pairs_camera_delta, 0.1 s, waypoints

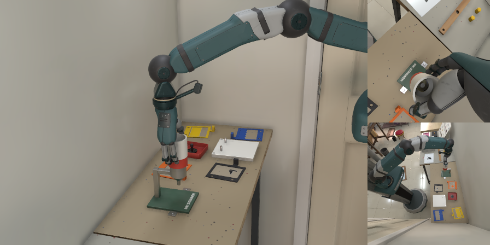R -19 66 1276, 23 51 83, -23 86 -46, 74, tips 17 3 125, 24 92 126, 6 92 125. Camera 743, -4 -92 -39

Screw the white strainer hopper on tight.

position x=-2 y=+2 z=+0 rotation rx=+1.2 ry=+27.5 rz=+11.8 grip=-14 thumb thumb_x=+0 thumb_y=+10 thumb_z=+0 index index_x=+0 index_y=-3 index_z=+0 middle middle_x=+0 middle_y=-3 middle_z=+0
